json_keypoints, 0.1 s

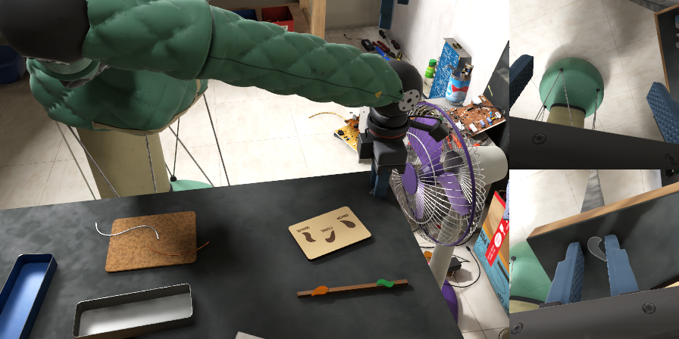R 769 -220 12, 0 0 -100, 49 -87 0, 22. L 710 -25 268, 0 0 -100, 0 -100 0, 110. Camera 899 -889 616, -39 66 -65, 88 47 -5
{"right": {"points": [768.7, -219.7, 132.0, 758.6, -201.2, 12.0, 779.2, -237.9, 12.0]}, "left": {"points": [710.3, -25.4, 388.0, 710.1, -90.2, 267.9, 710.0, 39.8, 268.2]}}

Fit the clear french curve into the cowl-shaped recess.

{"right": {"points": [768.7, -219.9, 131.2, 759.5, -202.8, 11.2, 778.5, -236.8, 11.2]}, "left": {"points": [710.4, -25.3, 387.9, 710.2, -90.2, 267.8, 710.2, 39.8, 268.0]}}
